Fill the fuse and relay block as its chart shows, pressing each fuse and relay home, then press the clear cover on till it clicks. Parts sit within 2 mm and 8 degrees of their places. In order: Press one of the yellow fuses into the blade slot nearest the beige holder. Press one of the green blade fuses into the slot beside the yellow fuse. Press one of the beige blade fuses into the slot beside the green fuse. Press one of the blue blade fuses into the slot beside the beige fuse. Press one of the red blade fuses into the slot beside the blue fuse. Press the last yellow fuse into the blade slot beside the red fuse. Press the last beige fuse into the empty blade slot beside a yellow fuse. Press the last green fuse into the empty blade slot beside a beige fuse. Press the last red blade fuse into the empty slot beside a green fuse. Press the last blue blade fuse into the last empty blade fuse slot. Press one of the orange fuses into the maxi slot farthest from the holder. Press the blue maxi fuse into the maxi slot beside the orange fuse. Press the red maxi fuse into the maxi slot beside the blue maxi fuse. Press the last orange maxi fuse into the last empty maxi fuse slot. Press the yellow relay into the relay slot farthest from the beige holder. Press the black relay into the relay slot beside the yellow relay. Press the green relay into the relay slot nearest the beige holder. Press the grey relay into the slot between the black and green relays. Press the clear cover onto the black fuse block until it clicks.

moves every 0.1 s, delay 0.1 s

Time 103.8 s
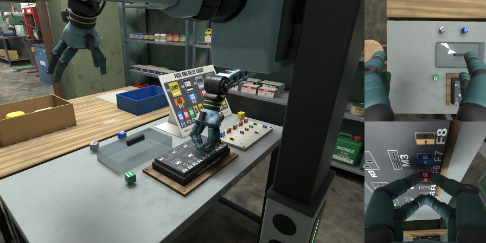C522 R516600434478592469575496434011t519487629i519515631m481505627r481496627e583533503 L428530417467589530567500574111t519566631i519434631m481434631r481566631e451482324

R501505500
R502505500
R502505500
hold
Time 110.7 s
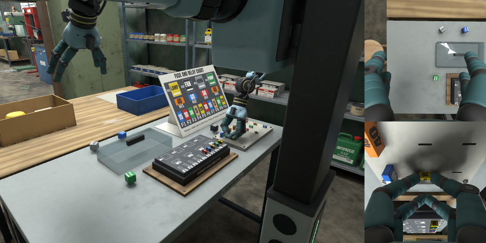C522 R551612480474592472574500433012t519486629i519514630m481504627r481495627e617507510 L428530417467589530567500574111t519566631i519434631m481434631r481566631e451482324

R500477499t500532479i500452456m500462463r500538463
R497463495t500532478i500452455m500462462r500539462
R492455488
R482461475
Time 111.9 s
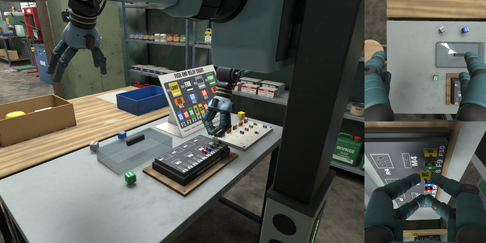C522 R527594449477593470575497434011t519487629i519514630m481504627r481495627e600520511 L428530417467589530567500574111t519566631i519434631m481434631r481566631e451482324

R466500454499500500500e450529481
R471503461499500500500
R479507470
R488513481
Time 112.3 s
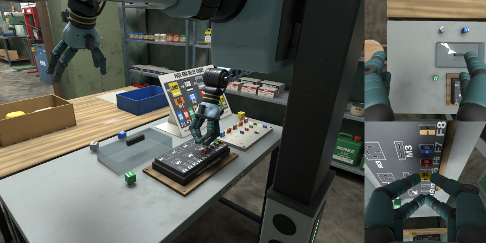C522 R515595433478593469575496434011t519487629i519514630m481504627r481495627e582531504 L428530417467589530567500574111t519566631i519434631m481434631r481566631e451482324

R495516490
R499512497
R501506500
Rt500532479i500452454m500461462
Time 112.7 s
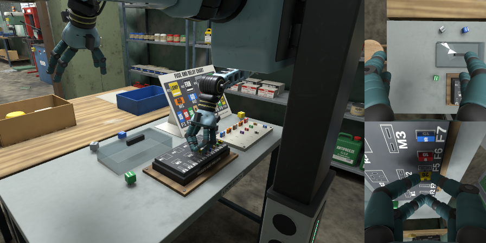C522 R512599430478593469575496434011t519487629i519514630m481504627r481495627e577535500 L428530416467589531567500574111t519566631i519434631m481434631r481566631e451482324

hold
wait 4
R502499501
hold
R502500500
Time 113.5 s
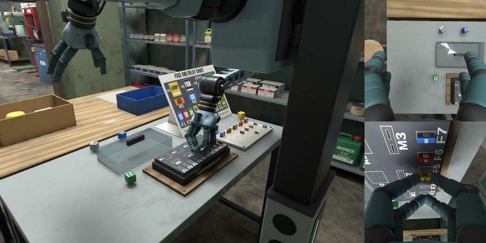C522 R512600430478592469575496434011t519487629i519514630m481504627r481495627e578535500 L428530417467589531567500574111t519566631i519434631m481434631r481566631e451482324

hold
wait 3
R501501499
R500502498
R500503498
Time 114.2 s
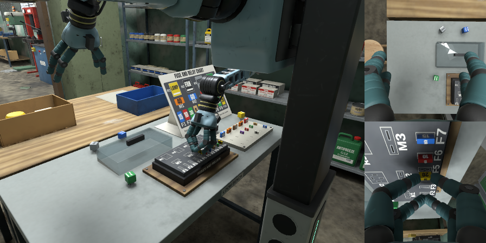C522 R512600430478592469575496434011t519487629i519514630m481504627r481495627e578535500 L428530417467589531567500574111t519566631i519434631m481434631r481566631e451482324

R501504499t500531480i500452453m500462462r500538463
R501504500
R502505500
R501505500
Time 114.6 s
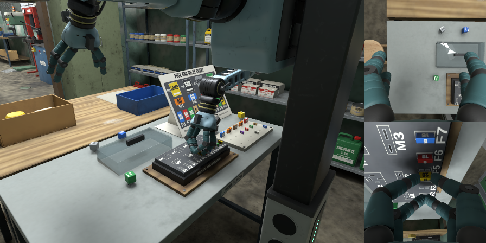C522 R512601429478592469575496434011t519487629i519514630m481504627r481495627e578535499 L428530416467589531567500574111t519566631i519434631m481434631r481566631e451482324

hold
hold
R502503501
hold
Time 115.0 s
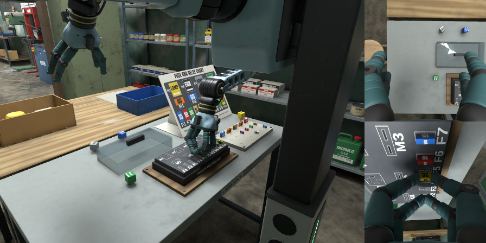C522 R512601429478593469575496434011t518487629i519514630m481504627r481495627e578536499 L428530416467589531567500574111t519566631i519434631m481434631r481566631e451482324

hold
R501505500
R501507500t500525487i500459468m500468474r500532474
R502505500t500509496i500483492m500487493r500513493
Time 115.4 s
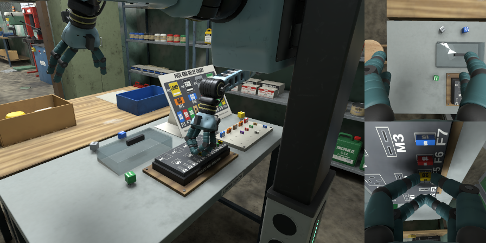C522 R512602429478593469575496434011t518487629i519514630m481504627r481495627e578536499 L428530416467589531567500574111t519566631i519434631m481434631r481566631e451482324

R502502501t500499500i500501500m500501500r500499500
R501499501t500497500i500503500m500503500r500497500
R501497500t500496500i500504500m500504500r500496500
R501493500i500503500
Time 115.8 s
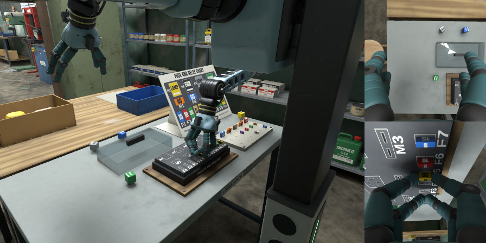C522 R512602429478593469575496434016t518484629i519517631m481507628r481493628e578536499 L428530417467589530567500574111t519566631i519434631m481434631r481566631e451482324

R500488501
R498487504i500502500m500508501r500493501
R495489506t500499501m500510502r500491502
R492494508t500498502i500502501m500510503r500491503
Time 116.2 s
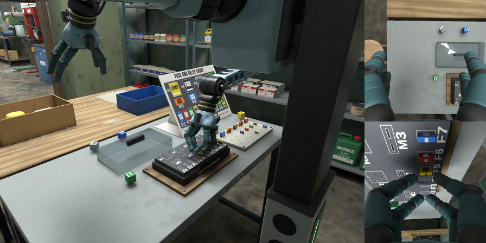C522 R512599430478592469575496434022t518481629i519519631m481510628r481489628e578535500 L428530416467589531567500574111t519566631i519434631m481434631r481566631e451482324

R491499509m500507502r500493502
R493504507
R497508504t500499500r500497501
R500509501m500502501
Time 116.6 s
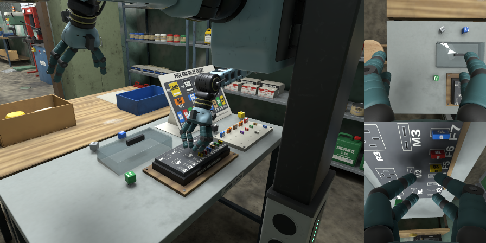C522 R509598433478593469575496434026t518479631i519521631m481520630r481480630e576534501 L428530417467589530567500574111t519566631i519434631m481434631r481566631e451482324

R502508500
R502508501
R501505502
R502494503i500502501
